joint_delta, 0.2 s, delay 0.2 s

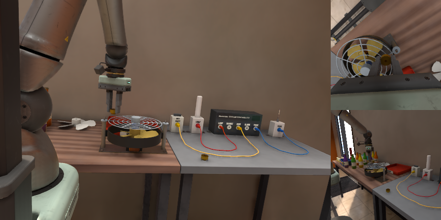R joints 76 16 57 122 -18 51 -159, 396 -170 959, 0 0 -100, 50 87 0, 25. Torso joints 475. Base. Camera -460 -207 1130, 97 -18 -18, -17 -98 9

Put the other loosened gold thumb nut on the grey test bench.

R514512366445526514741475 B500500500
